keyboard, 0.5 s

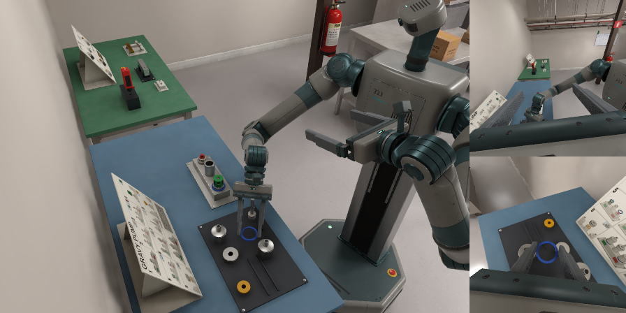R 42 962 724, -9 78 -61, -99 0 15, 57. L 239 499 696, -43 31 85, 88 -9 47, 128. Base. Camera 1076, 0 65 76, 100 1 0

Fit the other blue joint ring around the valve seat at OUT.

R> a48 r19 w108 e10 x10
